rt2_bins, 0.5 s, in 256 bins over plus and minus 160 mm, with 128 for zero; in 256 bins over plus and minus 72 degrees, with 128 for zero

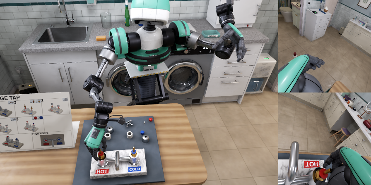R 621 -429 111, 5 6 -100, 71 -70 -1, 21, tips 15 21 125, 15 71 125, 6 43 69, -10 40 63, -21 39 57. L 525 191 481, 43 -65 -63, -72 -67 19, 96, tips 15 12 123, 21 -106 124, 4 -106 125, -13 -107 122, -28 -104 102. Base. Camera 1210 -414 923, -75 22 -63, 28 96 -1

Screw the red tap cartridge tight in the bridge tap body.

0 129 129 129 128 128 209 204 128 128 128 128 128 128 128 127 130 128 128 130 127 127 130 128 128 128 128 128 128 0 128 128 128 128 128 128 128 128 128 128 128 128 128 128 128 128 128 128
